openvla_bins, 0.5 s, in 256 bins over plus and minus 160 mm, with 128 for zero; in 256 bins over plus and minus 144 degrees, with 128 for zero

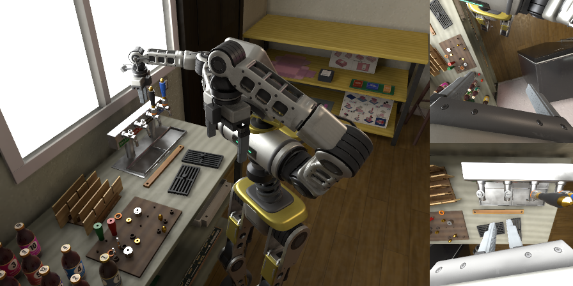R -323 -201 1575, 1 80 60, 21 -59 78, 22. L 26 2 809, 1 81 59, 57 48 -67, 110. Base. Camera 1124, -1 -81 -59

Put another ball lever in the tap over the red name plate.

121 211 78 128 127 127 52 128 128 128 128 128 128 255 128 128 128
